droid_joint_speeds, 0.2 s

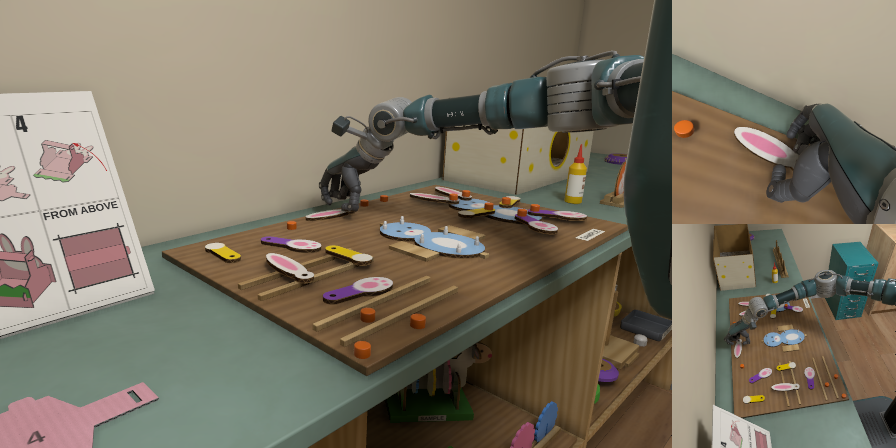R joints 79 40 -88 52 -101 43 -153, 756 -298 22, 3 17 -99, 99 -15 1, 25, tips 17 19 106, 17 75 107, 6 44 74, -10 40 66, -21 39 60. Torso joints 619. Base. Camera 19 417 312, 69 -66 -30, -69 -72 1

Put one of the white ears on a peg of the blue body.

[-0.07, 0.01, -0.02, 0.01, -0.08, -0.15, 0.06, 0.74, 0.000, 0.000, 0.000, 0.000, 0.000, 0.000, 0.000, 0.000, 0.000, 0.000, 0.000, 0.000, 0.000, 0.000, 0.000, 0.000, 0.000, 0.000, 0.00]
